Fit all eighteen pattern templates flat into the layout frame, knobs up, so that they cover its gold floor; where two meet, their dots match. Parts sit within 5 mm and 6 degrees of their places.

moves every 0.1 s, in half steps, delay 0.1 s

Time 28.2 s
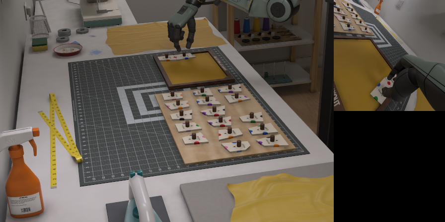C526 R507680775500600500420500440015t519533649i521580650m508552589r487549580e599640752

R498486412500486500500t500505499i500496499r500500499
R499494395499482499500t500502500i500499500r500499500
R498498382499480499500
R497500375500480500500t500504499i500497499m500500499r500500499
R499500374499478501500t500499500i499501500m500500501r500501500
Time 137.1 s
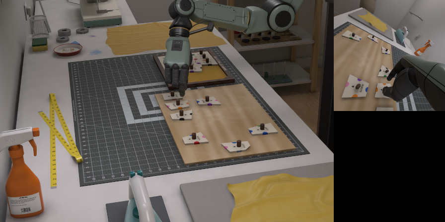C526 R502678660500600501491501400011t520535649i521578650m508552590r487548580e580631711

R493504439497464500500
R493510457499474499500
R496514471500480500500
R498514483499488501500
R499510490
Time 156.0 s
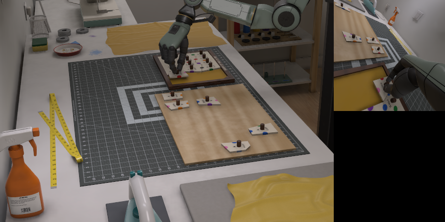C526 R499686729500600500431500427000t520543648i522569650m508554575r487551567e599642736

R500510500
R500508500
R497504503500498500500
R496502504
hold
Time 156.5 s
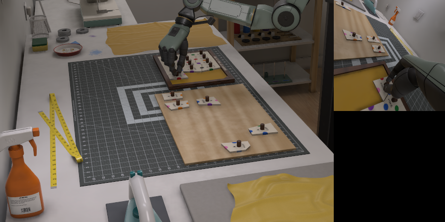C526 R498688729500600500432500427000t520543648i522569650m508554575r487551567e598642736

hold
R500500500
hold
Rt501507498i501493498
Rt500502499i500498499
Rt500499500i500501500
hold
Rt500499500i500501500
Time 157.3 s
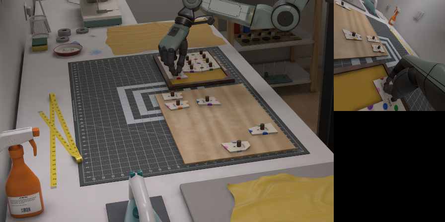C526 R498688729500600500432500427003t520541648i521571650m508554575r487551567e598642736

Rt500499500i500501500
Rt500497500i499503500
Rt500493500i499507500m500498503r500499503
Rt500493500i499508500m500499505r500498507
Rt500494500m500499510r500498509
Rr500498508
Rm500500504r500499505
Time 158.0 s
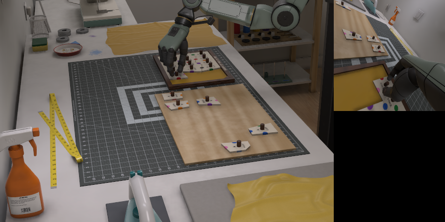C526 R498688729500600500432500427013t520533648i520579650m508552582r487549575e598642736

Rm500500503r500500503
Rm500500503
Rr500500501
Rm500500503
hold
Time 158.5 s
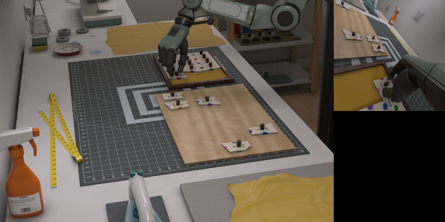C526 R498688729500600500432500427014t520532648i520580650m508552589r487548579e598642736

R500498500
R500490500
R501482499
R503474494500498500500
R506472486500492500500
R511472471500484500500
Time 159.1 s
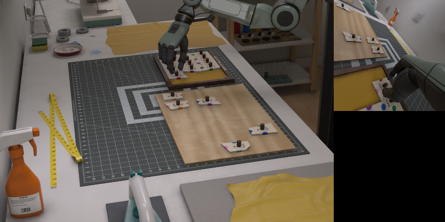C526 R499684728500600500433500426014t520532648i520580650m508552589r487548579e598642736

R518474454499478499500i500499500
R526480436499468499500
R532488419500460500500t500504499i500495499m500500499r500500499
R538496405500452500500t500502500i500498500m499500500r500500501
R543498396499446499500i500498500r500501500
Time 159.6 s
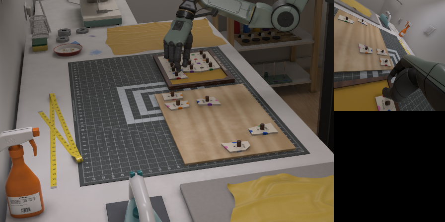C526 R507678709499600500462500407011t520535648i521577649m508552589r487548579e597642731

R543500393499446499500t500504499i500496499m500500498r500500498
R542500394499446499500t500500501i500501500m500500501r500499500
R540500401499450499500t500501500i500498500m500500501r500499500
R537500412499456499500t500497501i500503501r500500502
R530504429499462499500t500499500
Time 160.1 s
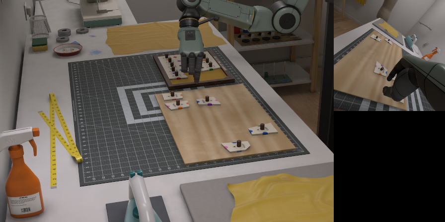C526 R517678684499600500506500400009t520536648i521576650m508552589r487548579e593640722

R524506443499470499500
R518512457499478499500
R511514471499486499500
R506514483499492499500
R505510490
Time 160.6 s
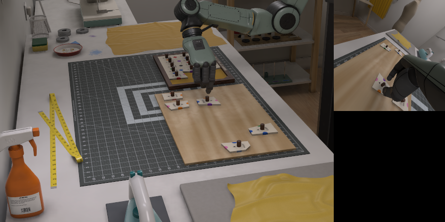C526 R522681671500600500528500404011t520535648i521578650m508552590r487548580e591638717

R502506496500498500500
hold
hold
hold
R501510501
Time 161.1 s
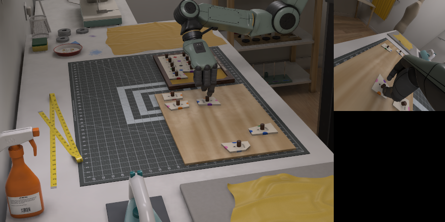C526 R523682670500600500530500405011t520535648i521578650m508552590r487548580e591638716

R500520503t500501500i500498500
R499522501r500500499
R499520499t500505499i500494499m500500498r500500498
R500514500t500502500i500498500m500501500r500500499
R500508500t500499500
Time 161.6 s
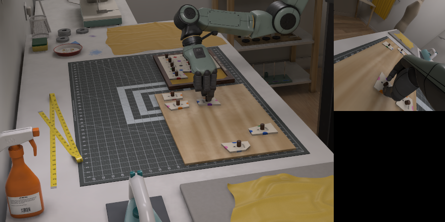C526 R522687670501600500530500405006t520538648i521573650m508552588r487548579e591639717

R500502500t500502500i500497499m500501500
Rt500499500i500499500m500500501r500500501
Rt500503500i500498500
Rt500503501i500498501
Ri500496500
Rt500504500i501495500
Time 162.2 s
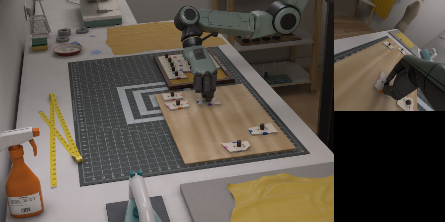C526 R522688670500600500530500405002t520540649i521570650m508553590r487548580e592639717

Rt500505500i501495500
Rt500502500i500499500
Rt500505498i500496498m500500498r500500499
Rt501509497i501492497m500499496r500500496
Rt501511496i502490496
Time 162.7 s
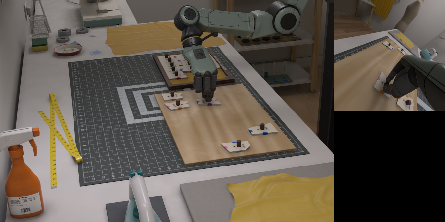C526 R522688670500600500530500405000t520542649i522569650m508553588r487548579e592639717

Rt501510497m500500496r500500496
Rm500500496r500500497
Ri501490497m500500496r500500497
Rm500500496r500500497
Rm500500496r500501497
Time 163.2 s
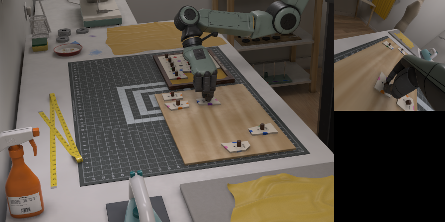C526 R522688670500600500530500405000t520542648i522569650m508552582r487549573e592639717

R500494500
R500484500m500500496r500501497
R500474503499504501500
R500468506500510500500
R499470514500520500500m500501498r500501498
